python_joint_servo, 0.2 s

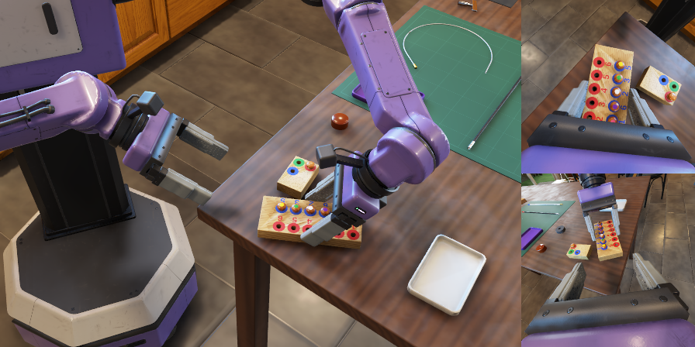R joints 84 7 86 106 18 55 49, 426 237 896, 45 74 -50, 85 -52 0, 84. L joints 109 58 50 68 106 107 -153, 508 380 827, -26 -51 -82, -89 46 0, 69. Torso joints 637. Camera 1019 105 1564, -63 23 -74, 33 94 1
right.servo_j([1.472, 0.116, 1.498, 1.852, 0.309, 0.965, 0.853])
right.gripper.move(0.084)
left.servo_j([1.902, 1.013, 0.875, 1.194, 1.858, 1.862, -2.665])
left.gripper.move(0.069)
torso.move(0.637)

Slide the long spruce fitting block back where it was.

left.servo_j([1.903, 1.075, 0.885, 1.170, 1.889, 1.812, -2.549])
left.gripper.move(0.059)
